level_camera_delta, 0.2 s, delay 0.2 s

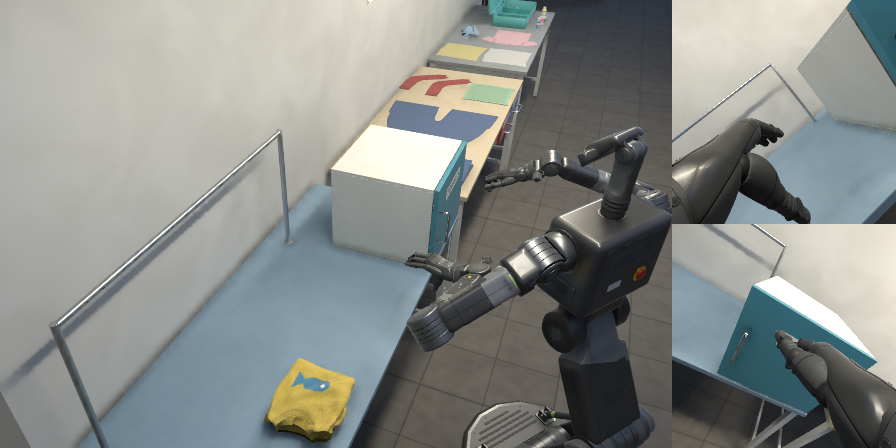R 566 1138 1763, -30 95 0, -84 -26 46, 0, tips 64 96 80, 23 80 105, 4 84 111, -13 79 106, -31 69 91. L 267 1218 1434, -44 82 37, 62 57 -53, 96, tips 15 13 123, 21 -106 124, 4 -106 126, -13 -107 121, -28 -105 102. Base. Camera 1439, -1 58 82, 100 2 0

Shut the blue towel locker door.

done
